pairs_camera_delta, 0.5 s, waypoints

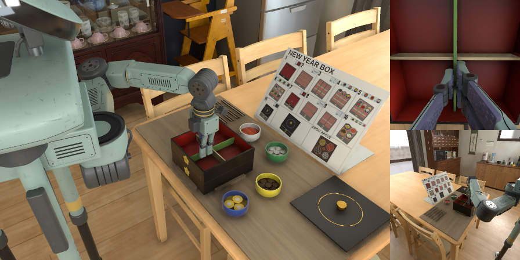R 31 65 1108, 3 79 61, 55 49 -68, 3. Base. Camera 1523, -3 -80 -60

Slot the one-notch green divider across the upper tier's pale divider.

position x=+0 y=+4 z=+3 rotation rx=-0.2 ry=+0.1 rz=-0.1 grip=+10 | base forward=+0 left=+0 turn_left=+0.0
